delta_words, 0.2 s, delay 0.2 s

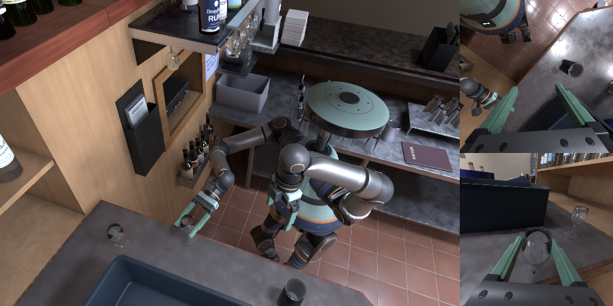R -116 931 536, -60 29 -75, -78 0 63, 58. L 167 719 466, 0 100 0, 43 0 -90, 80. Camera 1020, 3 72 70, 100 -4 0

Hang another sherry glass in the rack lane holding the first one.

R right 0 close 6
